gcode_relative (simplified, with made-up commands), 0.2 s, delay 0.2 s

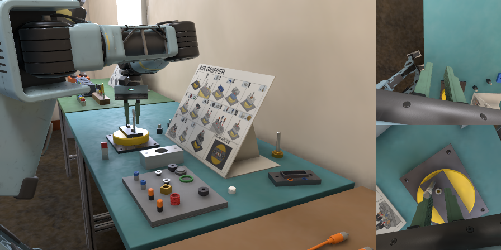R 418 -3 86, -14 -15 -98, -76 65 1, 22. L 441 360 304, 0 0 -100, 86 -50 0, 22. Base. Camera -224 -891 381, 69 67 -28, 69 -72 -1

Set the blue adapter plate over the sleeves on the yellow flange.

T1 G91 G1 X0.6 Y-10.3 Z43.0 A0.7 B-0.1 C-2.0 S21.8
